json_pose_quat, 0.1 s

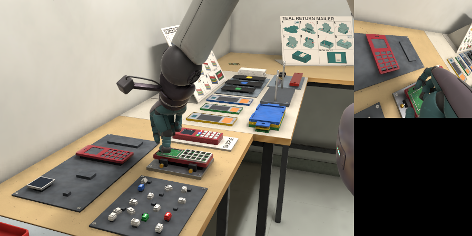R 518 -30 49, -1 3 -100, 59 -80 -3, 25, tips 16 19 107, 16 75 107, 6 43 73, -10 40 65, -21 39 58. Base. Camera 195 695 385, 35 -88 -31, -93 -37 1
{"arm": {"position": [0.518, -0.030, 0.049], "rotation": [0.016, -0.950, -0.312, 0.001], "gripper": 0.025, "thumb": [0.016, 0.019, 0.107], "index": [0.016, 0.075, 0.107], "middle": [0.006, 0.043, 0.073], "ring": [-0.010, 0.040, 0.065], "little": [-0.021, 0.039, 0.058]}, "base": [0.000, 0.000, 0.000]}

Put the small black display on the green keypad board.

{"arm": {"position": [0.551, 0.000, 0.048], "rotation": [0.013, -0.868, -0.497, 0.000], "gripper": 0.028, "thumb": [0.017, 0.017, 0.107], "index": [0.016, 0.077, 0.107], "middle": [0.006, 0.044, 0.074], "ring": [-0.010, 0.040, 0.066], "little": [-0.021, 0.039, 0.059]}}
